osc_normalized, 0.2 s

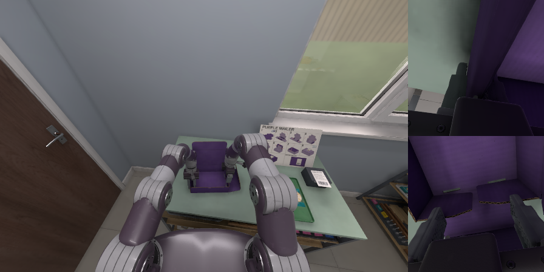R 502 -162 88, 1 0 -100, 100 -1 1, 86. L 450 73 34, -39 0 -92, 1 -100 0, 25. Base. Camera 24 -1 888, 73 -1 -69, -1 -100 0

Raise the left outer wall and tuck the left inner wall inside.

[0.000, 0.002, 0.000, 0.000, 0.000, 0.000, -0.84, -0.001, 0.020, -0.003, 0.000, 0.000, 0.000, 0.78, 0.000, 0.000, 0.000]
